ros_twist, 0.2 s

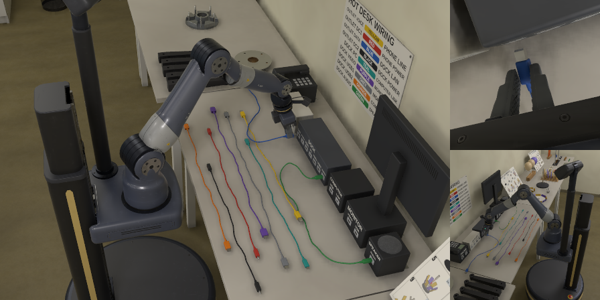R 615 165 49, 26 0 -97, -2 -100 -1, 15. Base. Camera -40 -1261 1280, 21 73 -65, 97 -26 2

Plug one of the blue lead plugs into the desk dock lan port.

twist: {linear: {x: 0.010, y: -0.001, z: -0.024}, angular: {x: 0.00, y: 0.00, z: 0.07}}
gripper: {position: 0.000}
cmd_vel: {linear: {x: 0.000, y: 0.000}, angular: {z: 0.00}}
